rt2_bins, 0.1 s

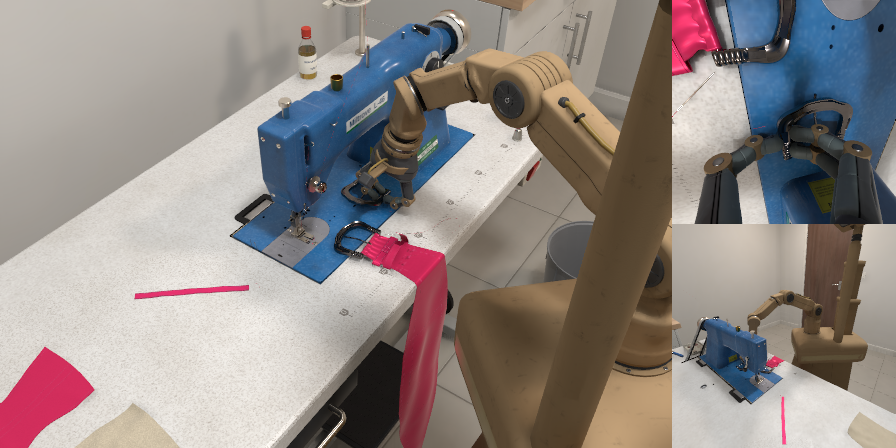R 450 228 767, 16 16 -97, 69 69 23, 5, tips 0 -8 108, 10 11 109, -10 11 109. Camera -431 420 1506, 75 -10 -66, -14 -99 -2

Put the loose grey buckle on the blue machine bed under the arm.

0 128 128 128 128 129 128 255 128 128 128 128 128 128 128 128 128
